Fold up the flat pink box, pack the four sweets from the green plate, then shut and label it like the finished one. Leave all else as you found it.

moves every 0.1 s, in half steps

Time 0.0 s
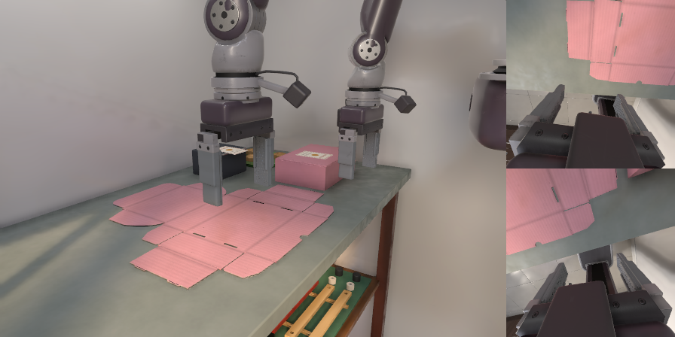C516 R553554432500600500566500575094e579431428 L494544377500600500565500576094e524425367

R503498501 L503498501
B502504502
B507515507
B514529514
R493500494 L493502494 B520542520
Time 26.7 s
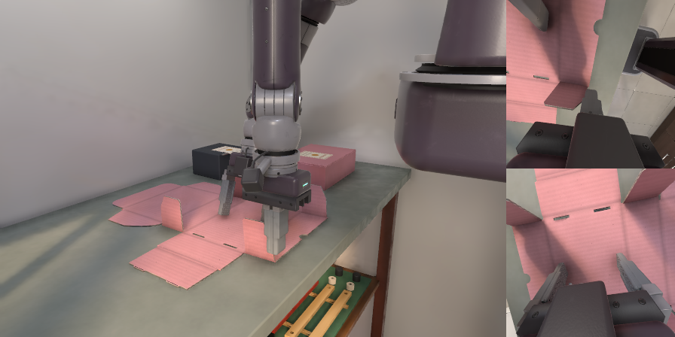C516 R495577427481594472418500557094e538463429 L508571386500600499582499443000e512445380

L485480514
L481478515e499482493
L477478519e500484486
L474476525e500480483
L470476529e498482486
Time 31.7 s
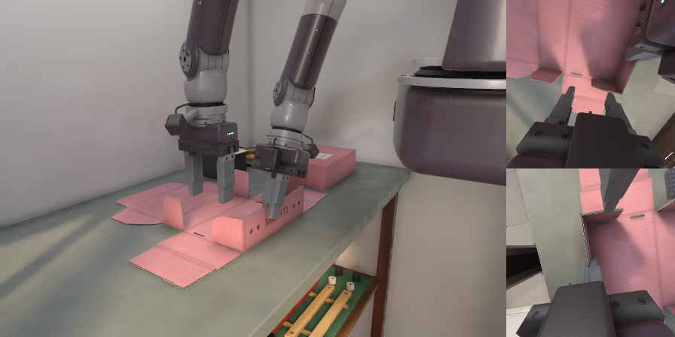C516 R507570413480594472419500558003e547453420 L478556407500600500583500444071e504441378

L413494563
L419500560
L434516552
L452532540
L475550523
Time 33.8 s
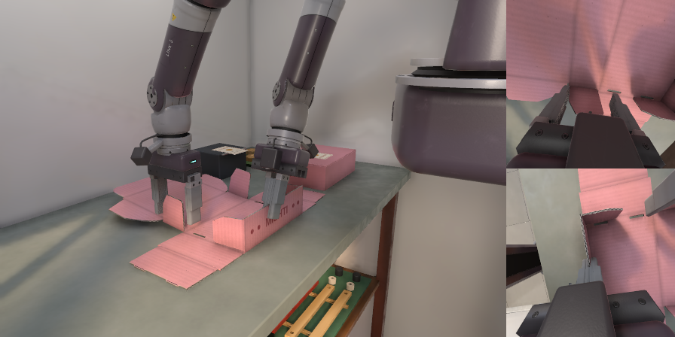C516 R507570413481594471418500557003e547453421 L462571418499600501583502444077e495463383

L522482482497502497500
L526480481
L529482478
L535486473
L538490470
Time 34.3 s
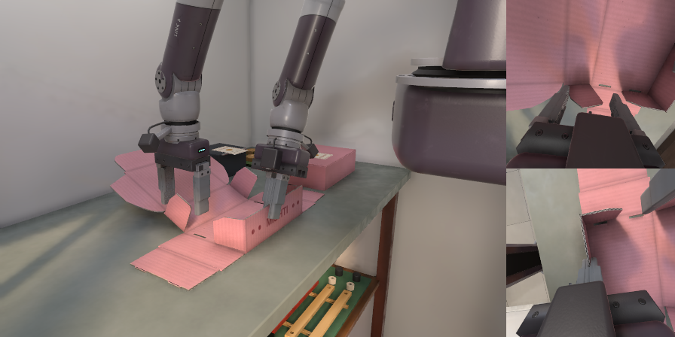C516 R508570413481594471418501557003e547453421 L467564415497600502582503443077e498455382

L539494469
L541500467494502494500
L541508467
L541514467
L541522467496502493500
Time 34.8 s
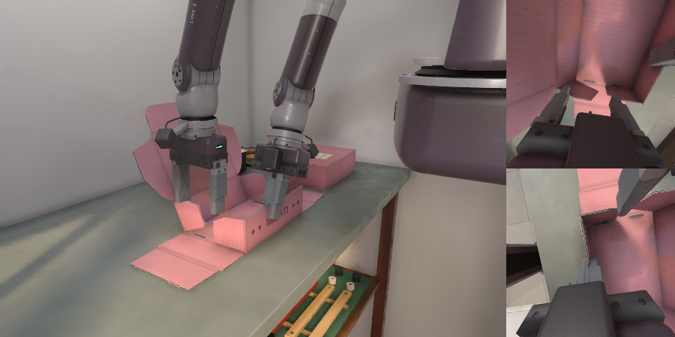C516 R508570413480594471418500557003e547453421 L475562409497600502581504442076e501448380

L535526470496502493496
L525524477
L513520485
hold
hold
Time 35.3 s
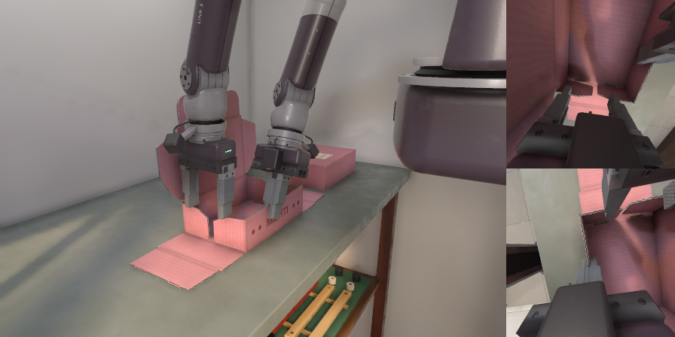C516 R508570413480594471418500557003e547453421 L478563407498600502581503441070e503446379

hold
R496506498 L509514489
R490502493 L506512486
R479500475 L495512472
R467500457 L481512454
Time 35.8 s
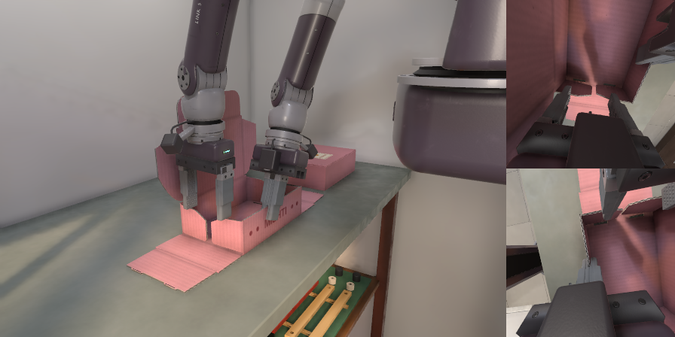C516 R506570410481594472418500557003e546453419 L477563405498600501581502441071e502446378

R460500447 L472512441
R458502444 L469512438
R460502449 L472512444
R469502458 L479512454
R481506477 L490514469
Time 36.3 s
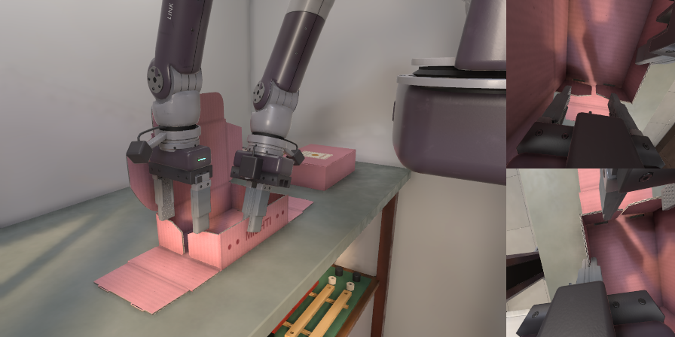C516 R498570399481594472418500557003e541454411 L469563393499600501581502441071e496445371

R493510493 L500516483
R499510501
hold
hold
hold
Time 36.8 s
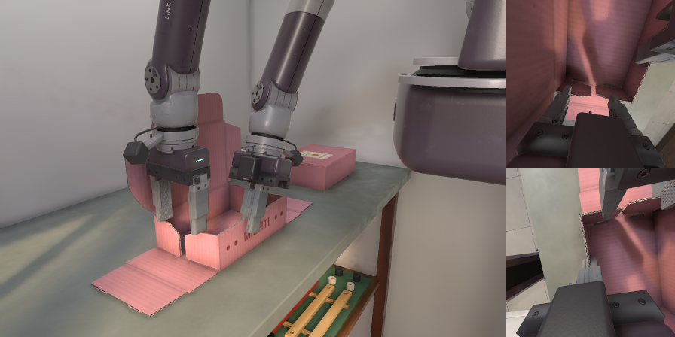C516 R498570398480594472418500557003e541454411 L469563392498600501581502441071e495445371

R500500500500500500500
hold
hold
hold
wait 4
R500500500500500500525 L506518492
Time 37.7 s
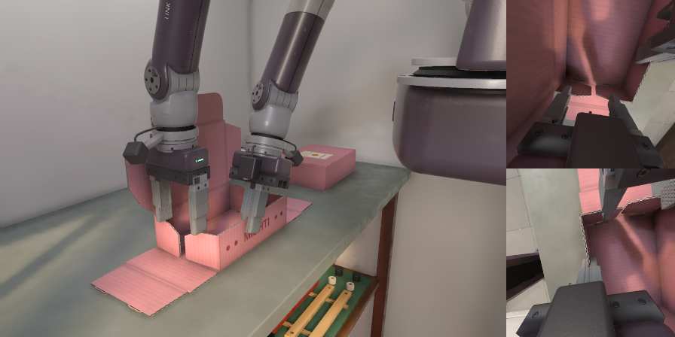C516 R498570398480594471418500557003e541454411 L469563392499600501581502441071e495445370

R500496500 L506520492
R503476500
R504454504 L506522494
R509438519501506499500
R517436533502514496495
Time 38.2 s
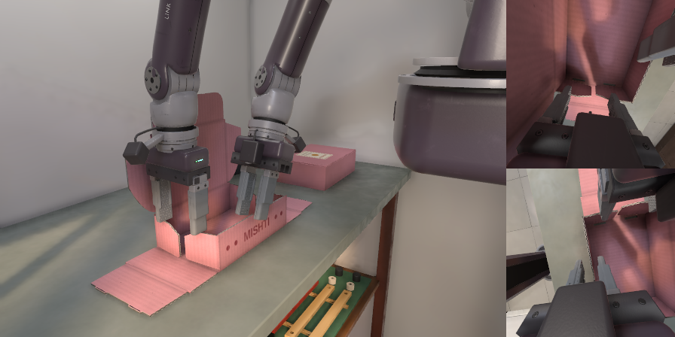C516 R499562400480594472419500558028e544447412 L469563392498600501581502441070e495445371

R525450556502534490500
R532470574502552484496
R536484587503562483500
R537492594503566483496
R536502596503566483500
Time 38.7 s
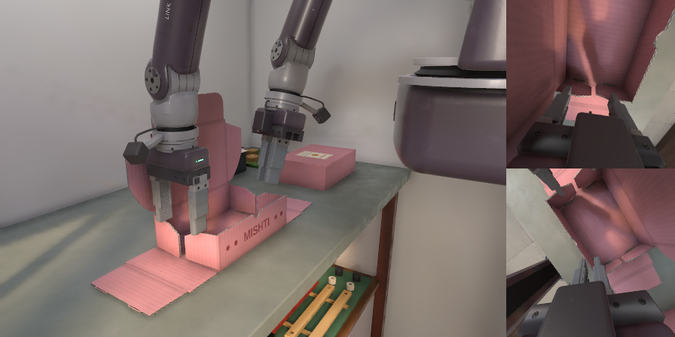C516 R507553420480596483452506588015e548436420 L469563392498600501581502441070e495445371

R537510597503566483495
R536520596503564483500
R534526597503566483500
R534528597505566482500
R536528596505566482496
